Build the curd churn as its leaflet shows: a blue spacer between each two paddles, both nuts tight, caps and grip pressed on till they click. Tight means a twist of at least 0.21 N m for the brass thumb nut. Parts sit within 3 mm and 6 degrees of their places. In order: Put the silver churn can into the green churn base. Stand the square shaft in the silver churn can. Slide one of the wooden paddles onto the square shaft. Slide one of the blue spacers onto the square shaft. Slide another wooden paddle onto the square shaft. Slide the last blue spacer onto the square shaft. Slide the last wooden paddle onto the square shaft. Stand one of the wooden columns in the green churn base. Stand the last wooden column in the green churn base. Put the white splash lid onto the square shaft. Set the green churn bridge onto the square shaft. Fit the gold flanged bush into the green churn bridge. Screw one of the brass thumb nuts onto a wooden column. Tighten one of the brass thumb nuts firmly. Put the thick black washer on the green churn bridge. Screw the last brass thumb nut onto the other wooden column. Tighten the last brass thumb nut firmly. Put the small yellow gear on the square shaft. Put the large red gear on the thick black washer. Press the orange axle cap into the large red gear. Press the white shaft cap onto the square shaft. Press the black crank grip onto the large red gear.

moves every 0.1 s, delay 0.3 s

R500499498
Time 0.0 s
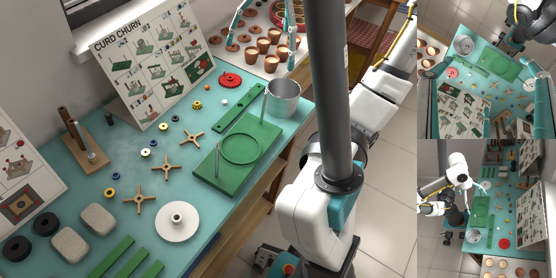C550 R539608417500600500441500419175t500404700i583548700m417548700e626560411

hold
R500500499
Re500498503
Re501495503
Re502492503
Re502490503
Re502489503
Re502487503
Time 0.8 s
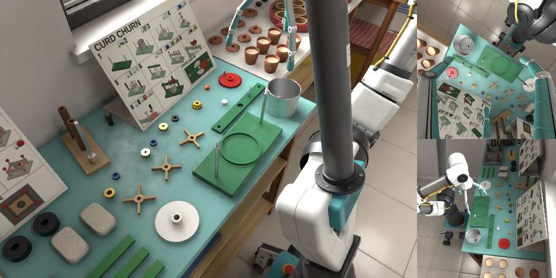C550 R539608418500600500441500419175t500404700i583548700m417548700e626558411

Re503485502
R500500498e503482502
Re503481502
Re503479503
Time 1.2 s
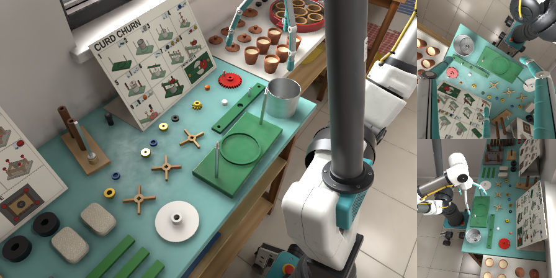C550 R539608418500600500441500419175t500404700i583548700m417548700e627555411

Re503478503
Re503476503
Re503474503
Re502473503
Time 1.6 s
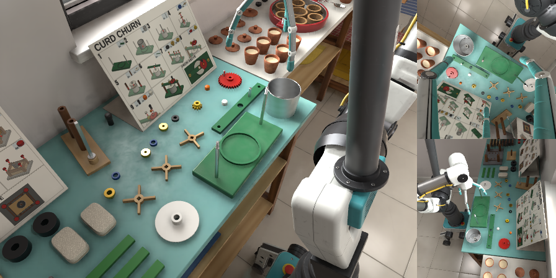C550 R539608418500600500441500419175t500404700i583548700m417548700e628549410

Re502473504
Re501473504
Re501473504
Re500473504
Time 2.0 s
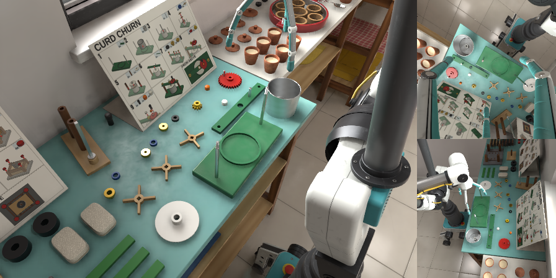C550 R539608417500600500441500419175t500404700i583548700m417548700e629541410

Re500473504
Re499473505
Re498473505
Re498473505
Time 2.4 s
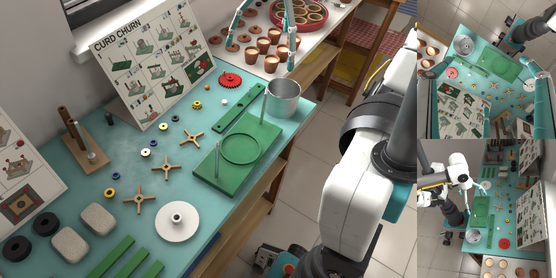C550 R539608417500600500441500419175t500404700i583548700m417548700e629532411

Re497474505
Re497475506
Re497475506
R501498498e496475506
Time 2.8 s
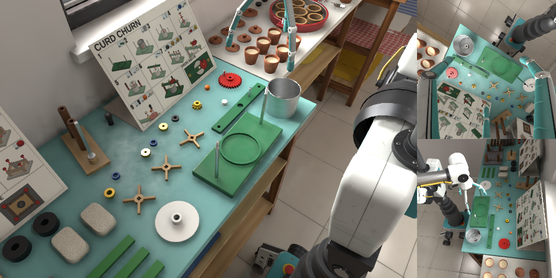C550 R539608418500600500441500419175t500404700i583548700m417548700e627520411

Re496475506
Re495476507
Re494476507
Re494476508
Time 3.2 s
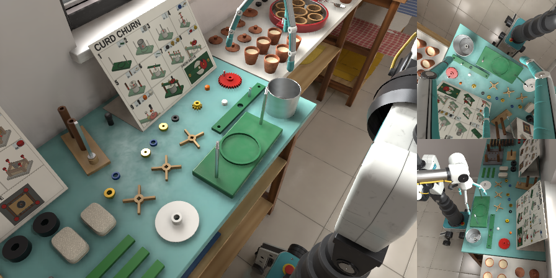C550 R539608418500600500441500419175t500404700i583548700m417548700e626512413

Re493476508
Re492476508
Re492478508
Re493481508
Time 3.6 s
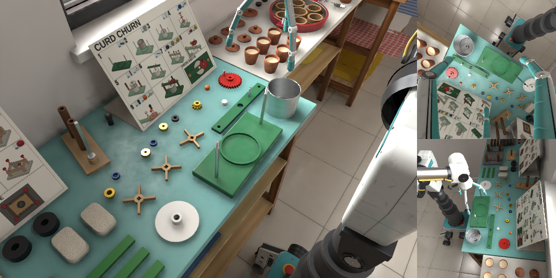C550 R539608418500600500441500419175t500404700i583548700m417548700e624506414

R500498498e495485508
Re496487507
Re497489506
Re498491506
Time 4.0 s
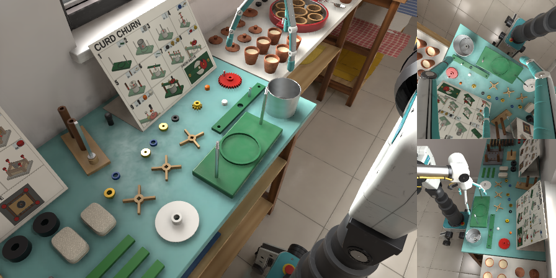C550 R539608418500600500441500419175t500404700i583548700m417548700e621498416

hold
Re499495505
R501498498
hold
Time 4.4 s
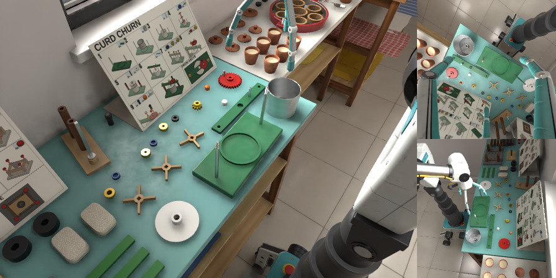C550 R539608417500600500441500419175t500404700i583548700m417548700e618493417

hold
hold
hold
R500498499
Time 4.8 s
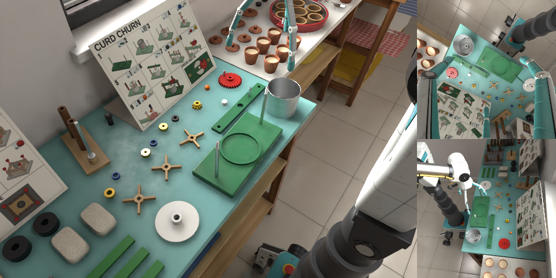C550 R539608417500600500441500419175t500404700i583548700m417548700e618492418

R502497501
R505495505501501501500
R509492509501502502500
R513490512501503502500
R517488516500504503500
R520487519500505503500e538512507
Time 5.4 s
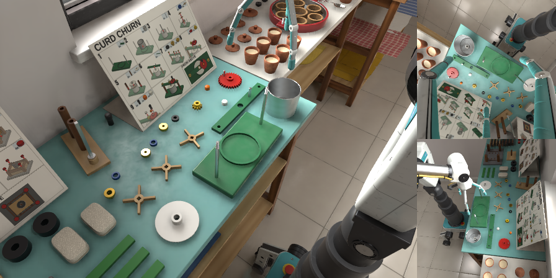C550 R541607419499600500440500420175t500404700i583548700m417548700e620492418

R524487521500506504500e544517508
R528488522499506504500e548521508
R530489522498506504500e551526507
R532491521498505504500e553531507
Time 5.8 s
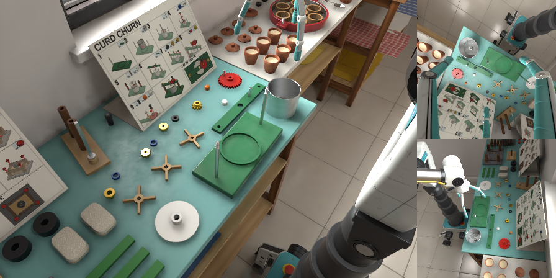C550 R546603425496600500436497423175t500404700i583548700m417548700e631495419

R533494519497505505500e554537507
R533499516496504505500e554544509
R531503512495502505500e552550511
R528508509495501505500e548557513
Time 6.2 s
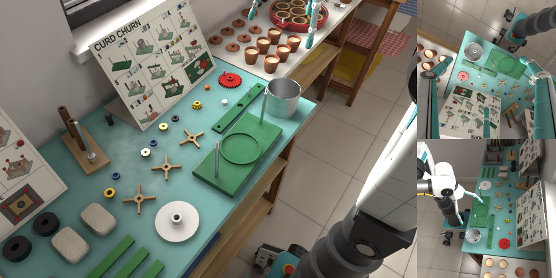C550 R554601432491600498432493427175t500404700i583548700m417548700e644501420

R524512505494499505500e542561514
R519516500493497505500e534567517
R512519496493495505500e526570519
R505521492493492504500e517572522
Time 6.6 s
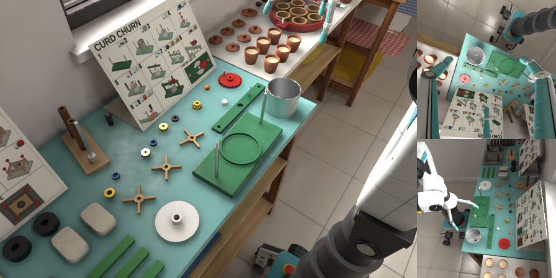C550 R565603436483598492431483429175t500404700i583548700m417548700e664520424

R498523489494490503500e507570524
R491522486495488503500e496569526
R485521484496486502500e488565527
R480519481497484502500e477559528
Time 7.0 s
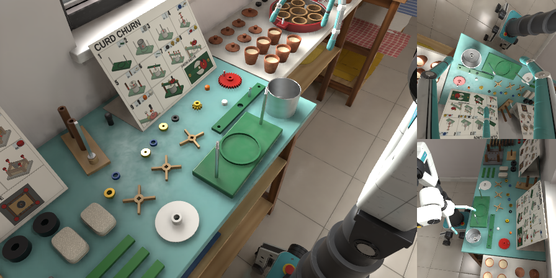C550 R568609434479596483438473427175t500404700i583548700m417548700e671542431

R476517480499482501500e469551528
R473513479501481500500e462544528
R472510479503480499500e457535527
R471507480504480498500e453527525
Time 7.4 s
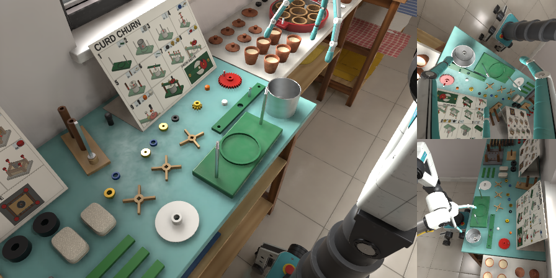C550 R563616429479595476451468419175t500404700i583548700m417548700e664563440

R471503481506480498500e453518522
R472501482508481498500e451512520
R474498484509481497500e451503517
R476496485510482497500e453499515
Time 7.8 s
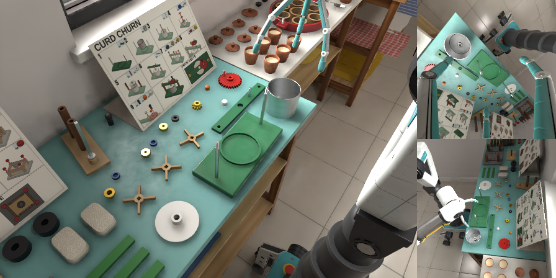C550 R555619424485596475467471410175t500404700i583548700m417548700e653572447

R478494488510484497500e457495512
R480494489511486497500e461493510
R483493491511487497500e463489507
R485492493510489498500e470490505
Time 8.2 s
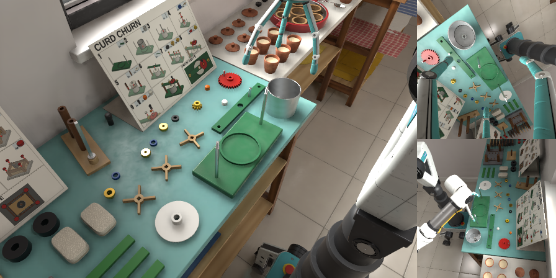C550 R546619419493598483488482402175t500404700i583548700m417548700e632575454

R488492494509490498500e474489503
R490493495508492498500e479489502
R492494496506494498500
R494496497505496499500
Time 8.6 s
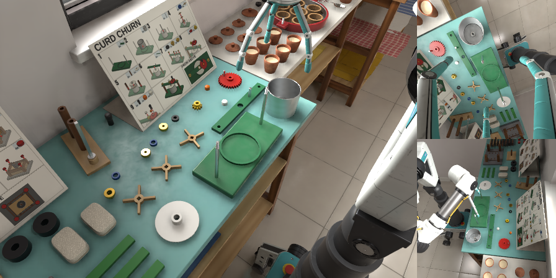C550 R542617418498600493500493400175t500404700i583548700m417548700e620571456

R497497498
R499498498
hold
hold
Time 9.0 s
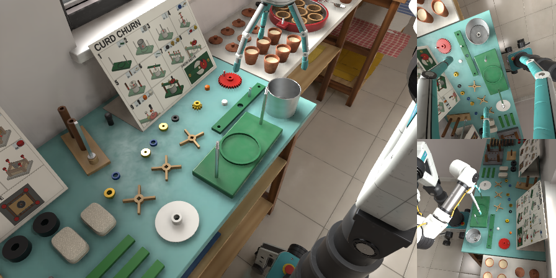C550 R539616418500600499506499400175t500404700i583548700m417548700e615569457

hold
hold
R500498497
R500497496
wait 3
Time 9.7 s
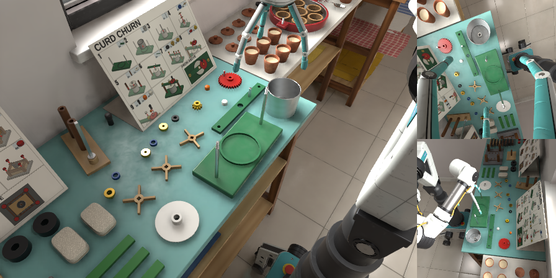C550 R539616418500600500506500400175t500404700i583548700m417548700e614569457

R502500500500499500500
R507506505500497500500t500501500i499500500m501500500
R513514513500495500500t500503500i498499500m502499500
R521523522500491500500t500505500i496498500m504498500
R528530529500487500500t500507500i494496500m506496500
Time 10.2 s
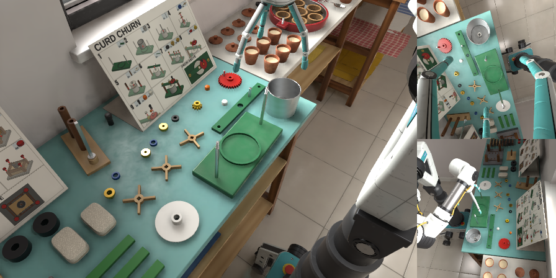C550 R540616417500600500507500400175t500404700i583548700m417548700e615569457

R532534534500485500500t500510500i491495500m509495500
R535536536501483500500t500505501i494496502m506496502
R535538537501483500500t500519503i477487504m523487504
R534541536501484500500t500503499i498499499m502499499
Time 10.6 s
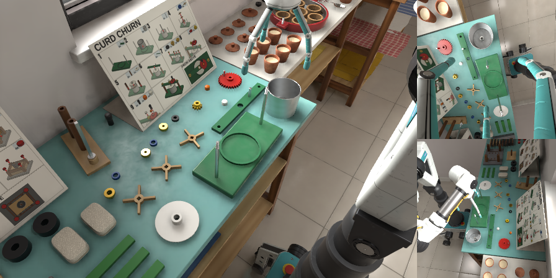C550 R546623425500600499517499401164t500412700i577544700m423544700e629572455

R531545532501485500500t500504498i499500497m501500497
R528550528501487500500t500498498i505503497m495503497
R522554522500489500500t500503500i498499499m502499499
R517555516500492500500t500510501i489493501m511493501
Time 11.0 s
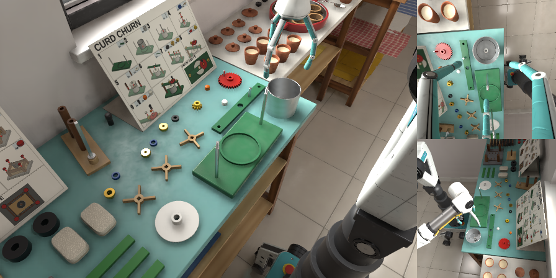C550 R557636437500600499534499406137t500423700i564537701m436537701e645572450

R511548510501495500500t500521501i476486501m524486501
R506538505t500498500i502501500m498501500
R503524501t500490499
hold
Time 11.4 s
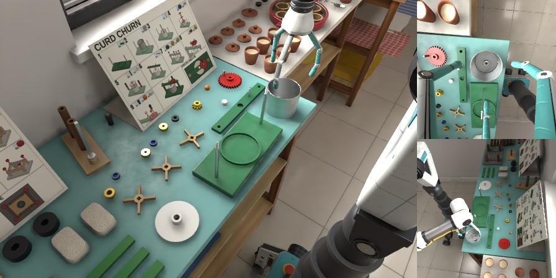C550 R564653444500600499545499411122t500432700i558533700m442533700e652573447

hold
hold
hold
R499509498
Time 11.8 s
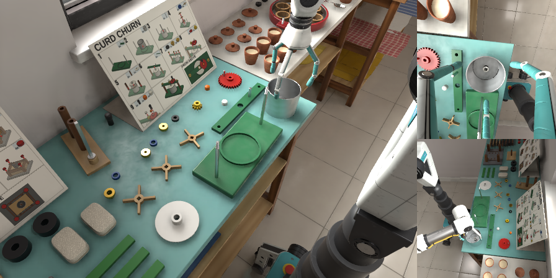C550 R565661445500600500546500411133t500427700i563536700m437536700e652574447

R498520499
R498526499
R499525499
R500517498
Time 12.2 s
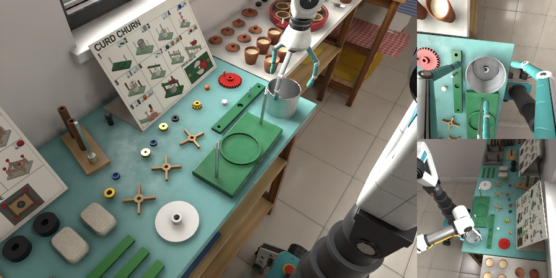C550 R564664445500600500546500411134t500426700i563537700m437537700e651575447

hold
hold
Rt500503500i499499500m501499500
Rt500505500i497498500m503498500
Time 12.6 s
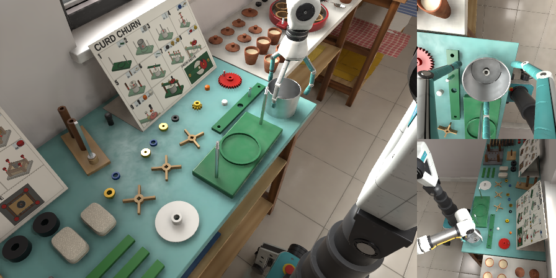C550 R564670445500600500546500411134t500426700i563537700m437537700e650577448

Rt500505500
Rt500505500i497498500m503498500
Rt500505500i497498500m503498500
Rt500505500i497498500m504498500
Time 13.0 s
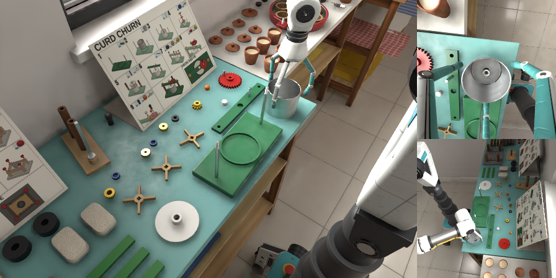C550 R564671445500600500546500411128t500431700i562535700m438535700e650577448

Rt500505500i496498500m504498500
Rt500505500i496498500m504498500
Rt500505500i496498500m504498500
Rt500501500i496498500m504498500
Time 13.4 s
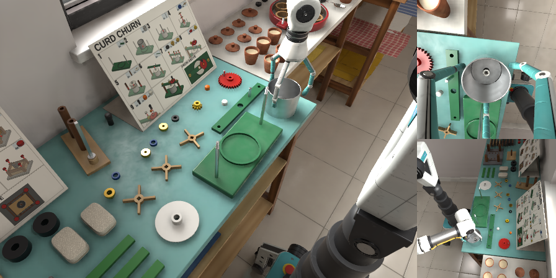C550 R564671445500600500546500411116t500438700i557533700m443533700e650577448

Rt500499500i496498500m504498500
Ri496498500m504498500
Ri496498500m504498500
Rt500506500i494497500m506497500
Rt500515499i483490499m517490499
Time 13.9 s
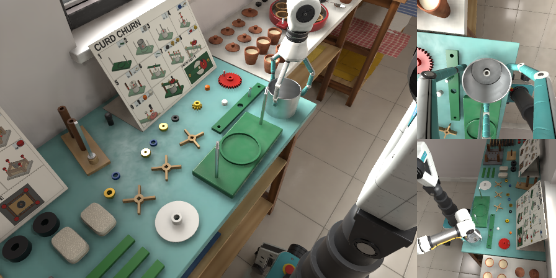C550 R564671445500600500546500411107t500440699i552530700m449530700e650577448

Rt500522498i473484497m527484497
Rt500522499i471484497m529483497
Rt500521499
hold
R499497498
R497486498
R492473498
R480460499500499501500
R468453498500498500500e478499510
R455452496500497500500e462501515
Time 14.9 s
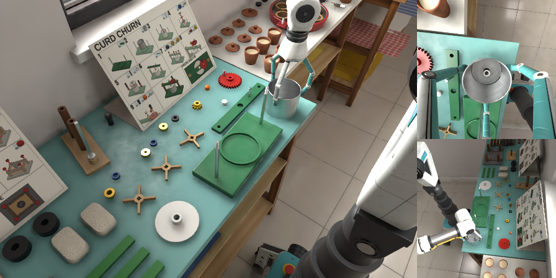C550 R564669445500600500546500411103t500443699i551529699m450529700e650576448

R446455494500497500500
R442459489500496500500
R441462482500496500500
R443466472500496500500
